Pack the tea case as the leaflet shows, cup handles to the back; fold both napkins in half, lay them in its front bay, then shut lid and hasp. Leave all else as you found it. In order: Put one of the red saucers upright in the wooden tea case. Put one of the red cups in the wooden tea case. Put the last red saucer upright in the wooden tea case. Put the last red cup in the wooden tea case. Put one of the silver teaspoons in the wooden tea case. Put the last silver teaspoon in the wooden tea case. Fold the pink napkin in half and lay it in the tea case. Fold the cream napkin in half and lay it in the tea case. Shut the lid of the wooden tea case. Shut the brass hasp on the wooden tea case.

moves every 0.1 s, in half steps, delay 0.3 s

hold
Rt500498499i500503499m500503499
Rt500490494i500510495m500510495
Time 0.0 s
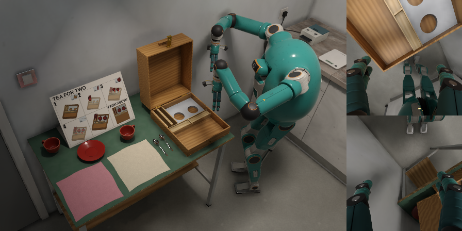C545 R579812695500600501502501400126t500425646i512574647m488574647e610771759 L574814605501600500497500600126t500575645i512426647m488426647e606771539

Rt500481487i500520488m500520488
Rt500476482i500525484m500525484
Rt500481485i500521486m500521486
Ri500512491m500512491
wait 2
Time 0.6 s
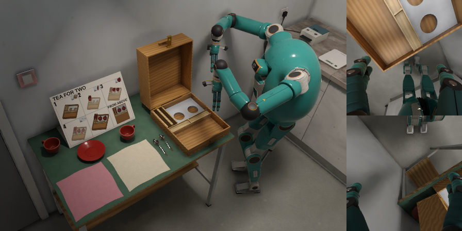C545 R579812695500600501502501400126t500402630i512598633m488598633e610771759 L574814605501600500497500600126t500575645i512426647m488426647e606771539

hold
B500502499
B502508497
B504516493
B505523490
B506528489
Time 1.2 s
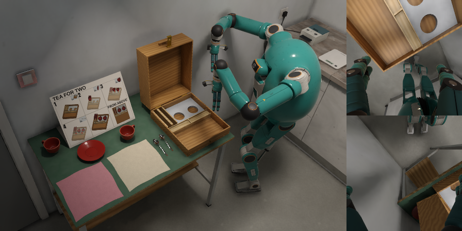C545 R579812694500600500502500400126t500398626i512602629m488602629e610771758 L574814605501600500498500600126t500575645i512426647m488426647e606771538

B506531488
B506531487
B506528488
B505524490
B504518493
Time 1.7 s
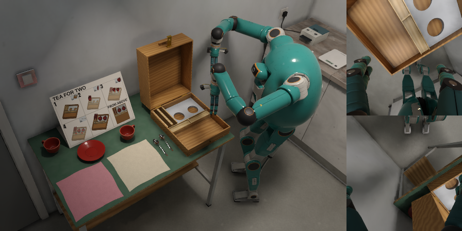C545 R578812684500600501498500400126t500398626i512602629m488602629e613771746 L570814594501600500502500600126t500575645i512426647m488426647e598771526

B502510496
hold
hold
hold
hold
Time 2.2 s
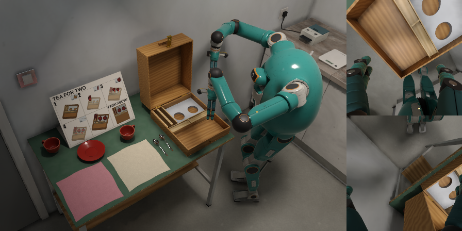C545 R577812676500600501495501400126t500398626i512602629m488602629e613771739 L566814587501600501504499600126t500575645i512426647m488426647e594771519

hold
R500502500 L500498500
R500508502500500498500 L500496502
R500518500e490520502 L500496500e489508498
R500526498500500498500e484534503 Le481516496
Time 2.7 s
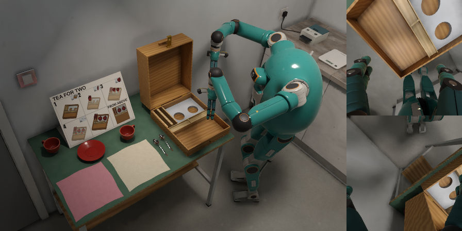C545 R577812677500600501495501400126t500398626i512602629m488602629e613772739 L567814587501600500504500600126t500575645i512426647m488426647e594770520

R500530500e481540506 L500500500500500500500e475522497
R498524500e481536508 Le473518497
R502532500500500500500e481544508 L502496500e473524499
R502534500e481548506 Le472530501
R498534500e481546506 Le472528503
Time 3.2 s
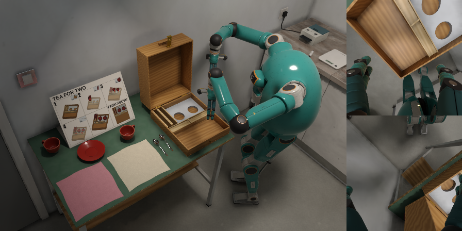C545 R577819677502600500495500400126t500398626i512602629m488602629e610780740 L566813587501600501504499600126t500575645i512426647m488426647e589775519

R498536500e483548505 Le473528505
R500534500e485546505 L500498500e475528507
R500532500e487544505 L500500500e477526509
R500532500500500502500e486544503 Le479526508
R500530500e488540502 L500500500e483522507
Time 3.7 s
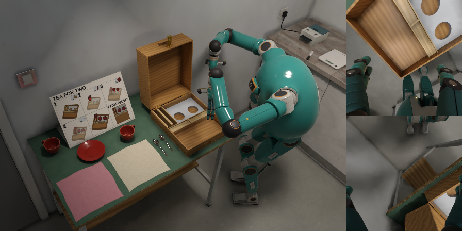C545 R577829677502600500495500400126t500398626i512602629m488602629e605794742 L567813587500600501504499600126t500575645i512426647m488426647e582783520

R500526500e492532502 Le487512505
R500518500e494524501 L500502500e492504502
R500516500e496518501 Le496504501
Re496510501
R500502500500500502500
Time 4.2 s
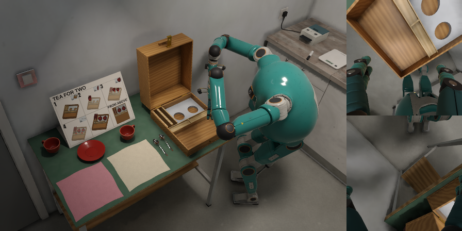C545 R577837677500600501495501400126t500398626i512602629m488602629e602804742 L567813587500600501505499600126t500575645i512426647m488426647e577788521

R500502500
hold
hold
hold
hold
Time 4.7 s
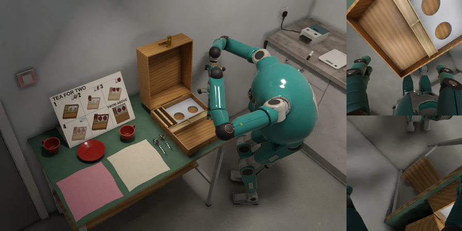C545 R577839677499600501495501400126t500398626i512602629m488602629e602805742 L567813587500600501504499600126t500575645i512426647m488426647e577788522

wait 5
R480504512501500504500t500504504i500495503m500495503e510486510 L482492503509490494500t500496500i500504500m500504500e506486487
R458510525500500510500t500512510i500487508m500487508e518470519 L465484507518478490500t500488500i500512500m500512500e514474479
R438514537499498516500t500512510i500487508m500487508e527460525 L445474511528466486500t500488500i500512500m500512500e520464476
R423516544500496522500t500514511i500488508m500488508e527472523 L433468513533458481500t500490500i500511500m500511500e520464478
R416516549501498524500t500513509i500490507m500490507 L425464515537454480500t500493500i500511500m500511500e513478485
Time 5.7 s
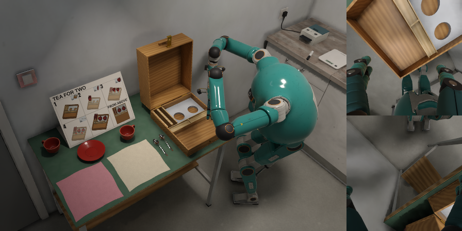C545 R574840678498600501495501400126t500400628i512600631m488600631e603802744 L564812588503600505499495600126t500573646i512428647m488428647e578786519

R420518548500498522500t500513508i500487508m500487508 L425466515539454480500t500494500i500511500m500511500
R434512537500498518500t500507504i500489507m500489507 L428466516539454480500t500494500i500511500m500511500
R454512525500498512500t500504502i500494503m500494503 L432470516539454480500t500494500i500511500m500511500
R476504515502500508500t500502501i500496502m500496502 L432468516539454482500t500493500i500511500m500511500
R495502503i500498501m500498501 L432466516537454482500t500492500i500511500m500511500
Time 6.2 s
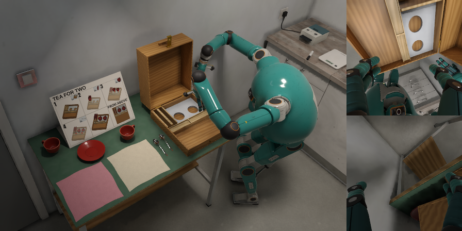C545 R553844690479598500497500400126t500419642i512581642m488581642e609798749 L545803592511591540457468584094t500558646i512447647m488447647e581782517

R500500500t500502501 L432466516537454480500t500491500i500512500m500512500
Rt500503501i500497501m500497501 L430468516539452480500t500491500i500512500m500512500
Rt500500501i500501500m500501500 L430468518539452480500t500491500i500505500m500505500
Ri500500501m500500501 L432468517539454480500t500492500i500505500m500505500
Rt500499500i500501500m500501500 L434468517537454480500t500489500
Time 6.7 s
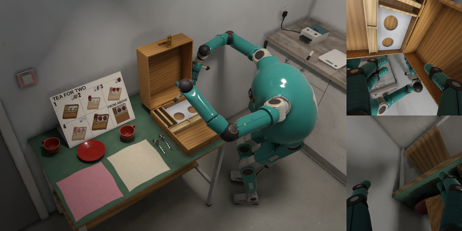C545 R548845693474597501498500400126t500423644i512576645m488576645e610799749 L525793597501569573420456542068t500547646i512463647m488463647e580786517

L434468517537452480500t500498499i500504499m500504499
L434468519539454480500t500489498i500511498m500511498
L432468519539454480500t500498500i500501500m500501500
L431468520537452480500t500490498i500505499m500505499
L433468523537454482500t500488498i500505499m500505499
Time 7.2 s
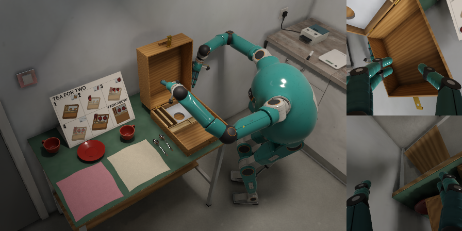C545 R548844693474597501498500400126t500423645i512576646m488576646e610799749 L506784602474541587406469487050t500536646i512470647m488470647e580791518

L440474528534460485500t500491498i500504499m500504499
L447484531526468487500t500499500i500499500m500499500
L452494538513482493500t500506502i500494501m500494501
L456502545i500495501m500495501
L462508546i500497501m500497501
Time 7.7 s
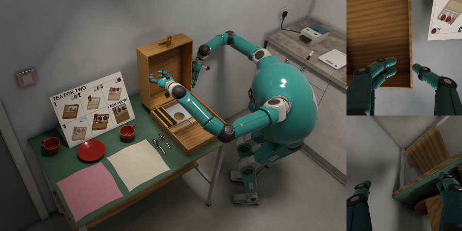C545 R548844692474597501498500400126t500423645i512576646m488576646e610799749 L487775608444519581417496444029t500523643i512477645m488477645e577789522

L469508539t500497501i500503501m500503501
L484504522t500495500
R500500500 L495502507i500505500m500505500
Lt500495500i500505500m500505500
Lt500495500i500506500m500506500
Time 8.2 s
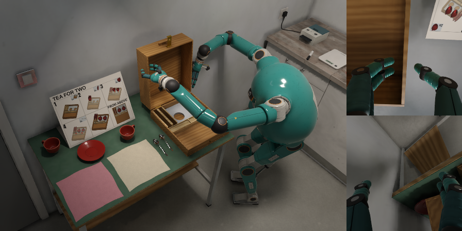C545 R548845693474597501498500400126t500423645i512576646m488576646e610799749 L476776619441517579420500440037t500527646i512473647m488473647e571789535

Lt500495500i500505500m500505500
Lt500495500i500505500m500505500
Lt500495500i500506500m500505500
Lt500495500m500505500
Lt500495500i500505500m500505500
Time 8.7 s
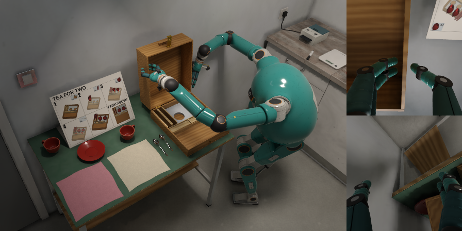C545 R548845693474597501498500400126t500423645i512576646m488576646e610799749 L476777619440517578420500440022t500520645i512481647m488481647e571789535

Lt500495500i500506500m500506500
Lt500495500i500506500m500506500
Lt500495500i500506500m500506500
Lt500499500i500506500m500506500
Lt500495498i500505498m500504498
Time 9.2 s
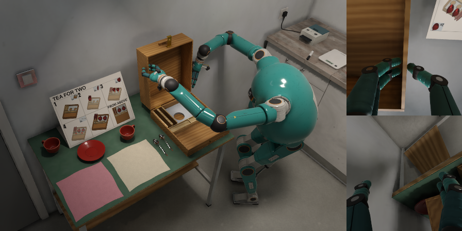C545 R548845693474597501498500400126t500423645i512576646m488576646e610799749 L476777619440517578420500440008t500513645i512488647m488488647e571789535

Lt500485492i500512494m500511494
Lt500475486i500518490m500518490
Lt500473484i500521489m500520489
hold
L502500498
L507498493502500500500t500475485
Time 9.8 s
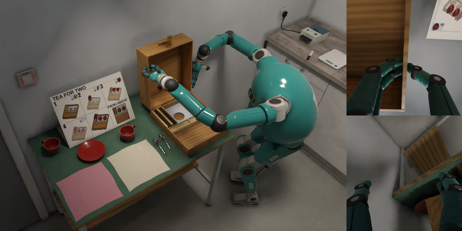C545 R548845693474597501498500400126t500423645i512576646m488576646e610799749 L476777620441517578420500440001t500510645i512492647m488492646e571789535

L511496484
L518496476502500502500
L524496469503500504500
L531496459505500503500
L535498452505500503500
L542502445505500503500
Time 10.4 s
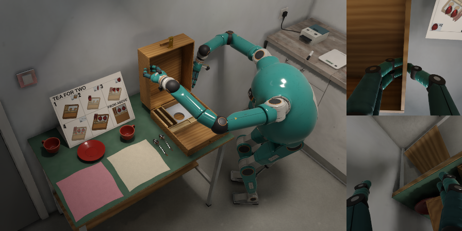C545 R548845693474597500498500400126t500423645i512576646m488576646e610799749 L479776616440516579420500440001t500510645i512492647m488492646e573790529

L547506438507500505500
L550514433507500505500
L552518431507502505500m500518492
L552526433507502505500
L550530435507500505500
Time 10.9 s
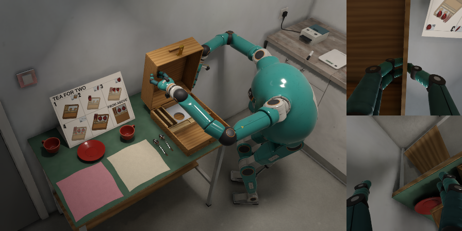C545 R548845693474597500498500400126t500423645i512576646m488576646e610799749 L490776601439508579421500439001t500510645i512492647m488492645e584795511

L549536437507500505500
L547542440507502505500
L546548444509502506500
L542552447512502508500
L539556451514502509500
